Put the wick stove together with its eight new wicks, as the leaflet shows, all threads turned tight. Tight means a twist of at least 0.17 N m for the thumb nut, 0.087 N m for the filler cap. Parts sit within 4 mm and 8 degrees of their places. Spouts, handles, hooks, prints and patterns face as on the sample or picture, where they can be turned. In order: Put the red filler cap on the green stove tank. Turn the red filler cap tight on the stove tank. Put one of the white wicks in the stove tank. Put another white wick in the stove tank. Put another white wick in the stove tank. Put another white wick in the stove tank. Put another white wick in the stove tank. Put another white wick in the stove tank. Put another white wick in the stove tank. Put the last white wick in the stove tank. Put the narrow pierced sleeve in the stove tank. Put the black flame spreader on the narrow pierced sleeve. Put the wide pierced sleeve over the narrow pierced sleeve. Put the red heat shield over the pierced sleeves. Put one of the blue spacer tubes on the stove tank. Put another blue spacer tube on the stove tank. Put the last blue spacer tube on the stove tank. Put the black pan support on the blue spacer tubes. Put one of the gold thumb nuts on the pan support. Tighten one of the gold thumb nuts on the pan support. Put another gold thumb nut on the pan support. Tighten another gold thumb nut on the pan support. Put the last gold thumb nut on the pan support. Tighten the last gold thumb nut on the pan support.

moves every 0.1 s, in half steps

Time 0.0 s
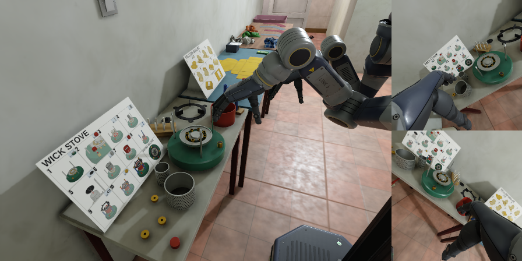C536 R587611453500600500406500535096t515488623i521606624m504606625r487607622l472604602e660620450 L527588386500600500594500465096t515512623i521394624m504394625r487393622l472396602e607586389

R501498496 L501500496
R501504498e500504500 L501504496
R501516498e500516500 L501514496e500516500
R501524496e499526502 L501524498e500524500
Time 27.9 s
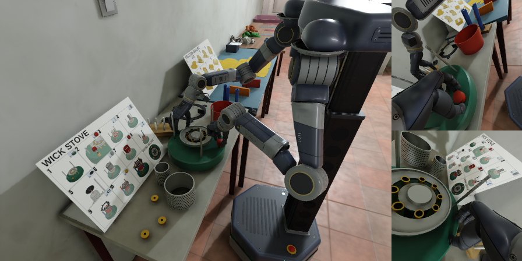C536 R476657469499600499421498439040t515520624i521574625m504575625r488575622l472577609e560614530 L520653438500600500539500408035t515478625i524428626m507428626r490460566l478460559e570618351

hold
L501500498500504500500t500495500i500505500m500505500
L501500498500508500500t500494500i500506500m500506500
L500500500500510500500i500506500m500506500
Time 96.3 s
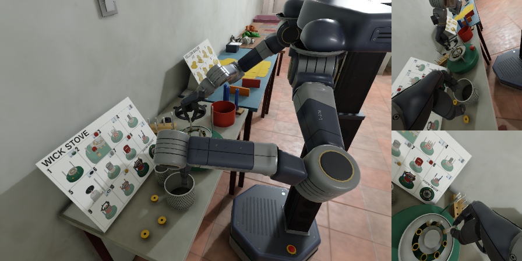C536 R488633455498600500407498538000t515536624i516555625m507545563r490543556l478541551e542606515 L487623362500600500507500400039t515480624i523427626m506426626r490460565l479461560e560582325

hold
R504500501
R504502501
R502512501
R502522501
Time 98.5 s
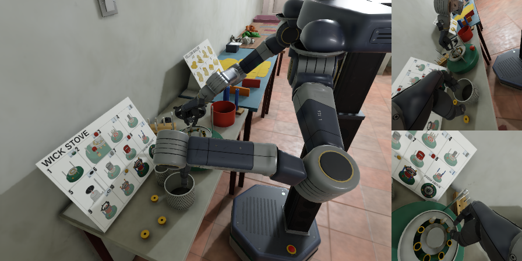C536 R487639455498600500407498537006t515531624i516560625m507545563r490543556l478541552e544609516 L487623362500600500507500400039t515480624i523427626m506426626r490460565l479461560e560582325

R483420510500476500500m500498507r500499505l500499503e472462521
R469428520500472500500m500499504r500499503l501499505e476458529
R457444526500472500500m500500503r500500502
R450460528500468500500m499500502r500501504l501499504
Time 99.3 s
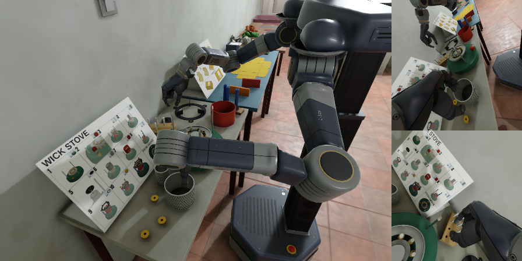C536 R466619466499600500400499492009t515530624i515564626m506543571r490541564l478539559e538596527 L487623362500600500507500400039t515480624i523427626m506426626r490460565l479461560e560582325

R426506540500466500500m500500502e490474513
R431516537500466500500m500500502r500500501e491482505
R442526533499466502500m500501502e492488499
R450540528499468502500
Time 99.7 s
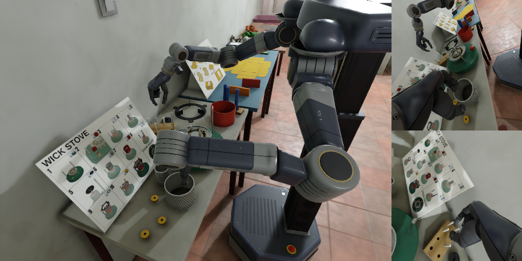C536 R452622473500600500405500469009t515530624i515564626m506543573r490540566l478539559e536591529 L487624362500600500507500400039t515480624i523427626m506426626r490460565l479461560e560582325

R456554524500468500500
R464574520500468500500
R474584516501470503500
R490574509501478503500
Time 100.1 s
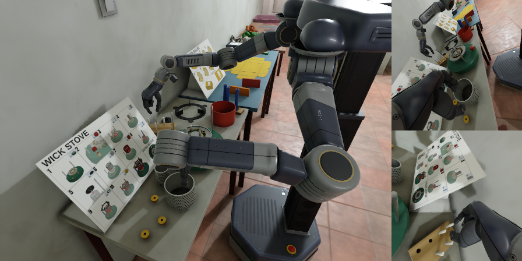C536 R442638479500600500417500444009t515530624i515564626m506544574r490540566l478539559e534592524 L487624362500600500507500400039t515480624i523427626m506426626r490460565l479461560e560582325

R499552504500486500500
R504526501500492500500
hold
hold
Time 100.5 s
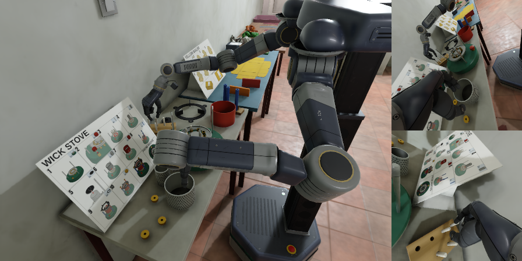C536 R441645479500600500421500439009t515530624i515564626m506544574r490540566l478539559e534594521 L487623362500600500507500400039t515480624i523427626m506426626r490460565l479461560e560582325

hold
hold
R502518501
R503536499
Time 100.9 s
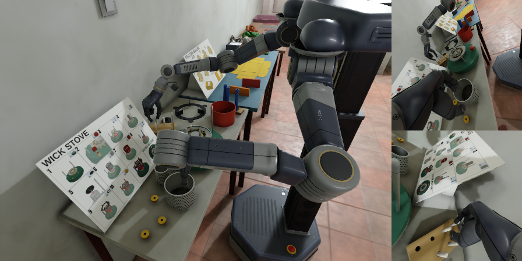C536 R441648479500600500421500439009t515530624i515564626m506544574r490540566l478539559e534594521 L487623362500600500507500400039t515480624i523427626m506426626r490460565l479461560e560582325

R504540500
R504532501
R504518501
hold
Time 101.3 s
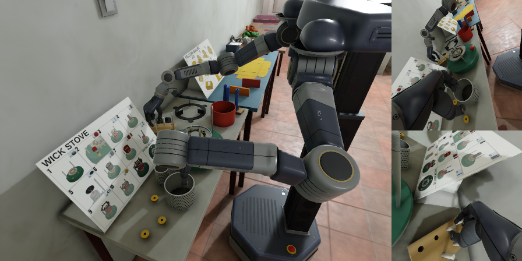C536 R441654479500600500421500439009t515530624i515564626m506544574r490540566l478539559e535596519 L487623362500600500507500400039t515480624i523427626m506426626r490460565l479461560e560582325

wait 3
Rt500504501i500494500
hold
Rt500504500i501494500
Rt500506500i501494500
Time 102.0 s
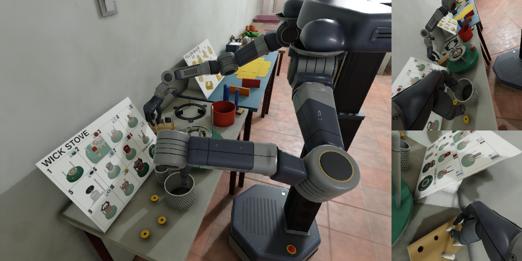C536 R441654479500600500421500439002t515534625i516558626m506544574r490540566l478539559e535596519 L487624362500600500507500400039t515480624i523427626m506426626r490460565l479461560e560582325

Rt500506500i501494500
Rt500501500
Rt501504498i501494498m500500499
Rt501509496i501490496m500500497r500500497l500500498
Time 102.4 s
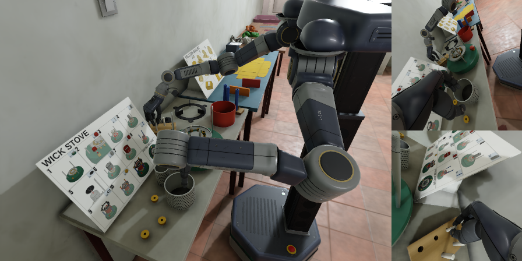C536 R441654479500600500421500439000t515535625i516555626m506544574r490540566l478539559e535596519 L487624362500600500507500400039t515480624i523427626m506426626r490460565l479461560e560582325

Rt502513495i502489495l501500497
Rt501512496m500500497r500500497
R504488501t501513496i502489496m500500497r500500497l501501498
R504468501m500500497l500500498e496486511
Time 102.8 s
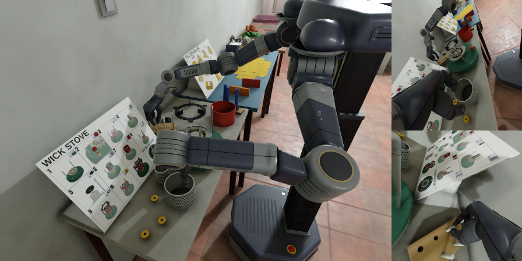C536 R441652479500600500421500439000t515536624i516555626m506544570r490540561l479540556e535596519 L487624362500600500507500400039t515480624i523427626m506426626r490460565l479461560e560582325

R501444503m500500497r500500497l500500498
R504426501500502500500
R504414501t501511497i502487496m500500497r500501497l500501498
R504406501500504500500
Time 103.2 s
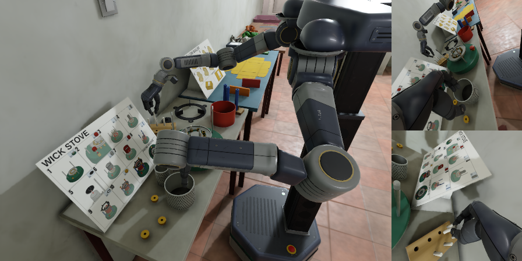C536 R442638479500600500420500440000t515537624i516555626m506544567r491541559l479540554e534591523 L487623362500600500507500400039t515480624i523427626m506426626r490460565l479461560e560582325

R508400497i502487495m500500497r499501498l500501498e488462519
R514400491500504500500e489462517
R524404484500504500500e492466514
R535412471497504501500t502512496m500501498r500501499l500501499e495472513
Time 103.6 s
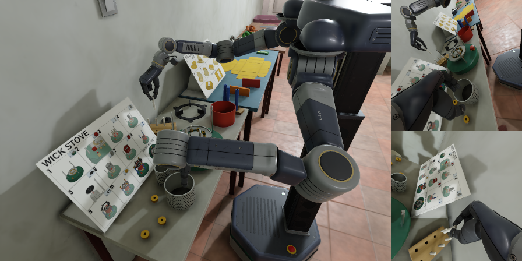C536 R445614475499600500418499443000t515536624i516555626m507544564r490541557l478541552e532584528 L487623362500600500507500400039t515480624i523427626m506426626r490460565l479461560e560582325

R550426460498504499500
R562440451500506500500
R568456443
R572472438500504500500
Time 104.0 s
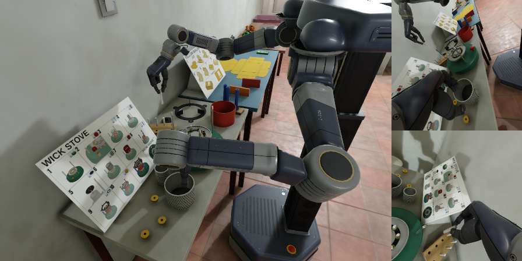C536 R458602464498600500416498446000t515536624i516555626m507545562r490542556l478542551e532581529 L487623362500600500507500400039t515480624i523427626m506426626r490460565l479461560e560582325

R575488435498504499500
R577498436498504499500e498510488
R577510436500504500500e498512484
R576520438500504500500e498518478
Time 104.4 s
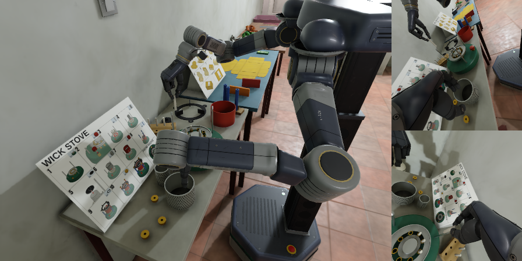C536 R473602450498600499414498448000t515536624i516555626m507545562r490542556l478542551e532584527 L487623362500600500507500400039t515480624i523427626m506426626r490460565l479461560e560582325

R571536440498504499500e501524477
R562554447500506500500
R551568458500506500500
R537582472
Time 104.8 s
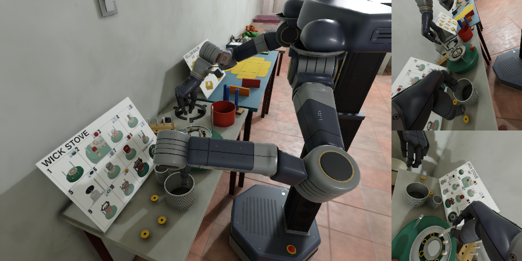C536 R487616437498600499412498452000t515536624i516555626m507545562r490542556l478542551e533591522 L487624362500600500507500400039t515480624i523427626m506426626r490460565l479461560e560582325

R524578484500502500500
R513562494e520528499
R506538500499502502500e512516503
R502516501
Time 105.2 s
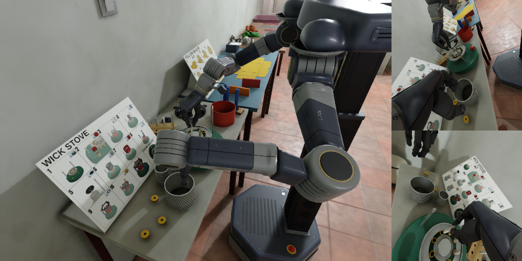C536 R489628436497600499411497454000t515536624i516555626m507545562r490542556l478542551e537599521 L487624362500600500507500400039t515480624i523427626m506426626r490460565l479461560e560582325

R502502501
hold
hold
hold
R503510503497500501500
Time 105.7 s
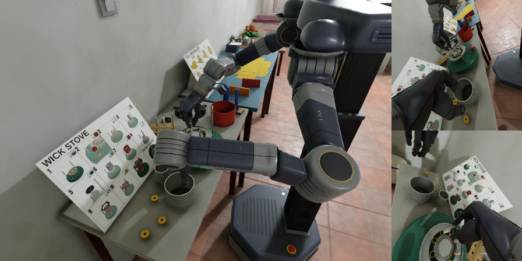C536 R489628436497600499411497454000t515536624i516555626m507545562r490542556l478542551e538599521 L487623362500600500507500400039t515480624i523427626m506426626r490460565l479461560e560582325

R503520503495500502500
R503522503496500500500
R504518501
R504510501
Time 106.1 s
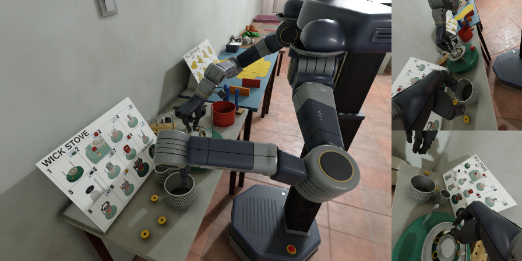C536 R489633436497600496411495454000t515536624i516555626m507545562r490542556l478542551e540602522 L487623362500600500507500400039t515480624i523427626m506426626r490460565l479461560e560582325

hold
hold
R501512503
R501524503
